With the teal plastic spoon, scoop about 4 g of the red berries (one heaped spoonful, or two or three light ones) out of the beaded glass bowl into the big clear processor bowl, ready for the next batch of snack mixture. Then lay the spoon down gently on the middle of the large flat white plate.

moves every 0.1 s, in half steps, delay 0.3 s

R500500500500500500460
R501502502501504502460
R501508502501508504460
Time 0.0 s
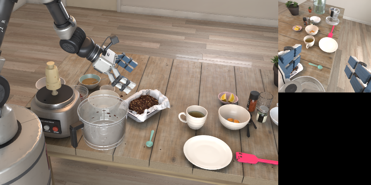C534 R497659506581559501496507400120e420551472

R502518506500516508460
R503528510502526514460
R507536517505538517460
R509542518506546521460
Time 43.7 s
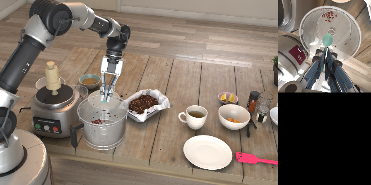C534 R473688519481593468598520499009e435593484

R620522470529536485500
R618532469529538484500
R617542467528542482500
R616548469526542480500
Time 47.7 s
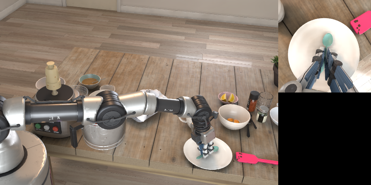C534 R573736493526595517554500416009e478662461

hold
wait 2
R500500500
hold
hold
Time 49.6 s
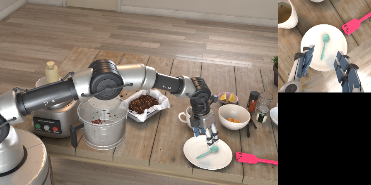C534 R569713490527595517554500416070e476632459

R495468495
R498484499
R500494500
hold
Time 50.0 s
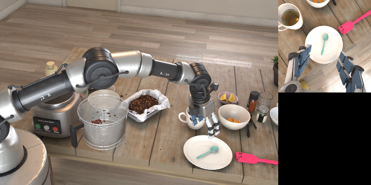C534 R567700489526595517554500416080e473622458

hold
hold
hold
hold
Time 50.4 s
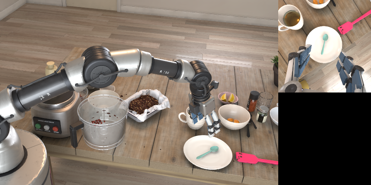C534 R567698489526595517554500416080e472621458

hold
hold
hold
hold
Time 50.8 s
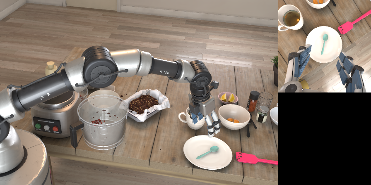C534 R567698489526595517554500416080e472621458

hold
hold
hold
hold
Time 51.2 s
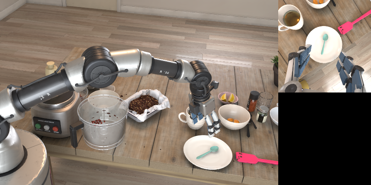C534 R567698489526595517554500416080e472621458

done
